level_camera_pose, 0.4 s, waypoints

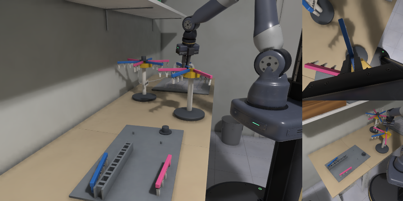R 184 175 1130, -5 97 24, 95 -3 32, 11. Base. Camera 1178, 0 31 95, 100 0 0
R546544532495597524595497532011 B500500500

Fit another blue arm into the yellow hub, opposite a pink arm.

R546544532494597524595497532026
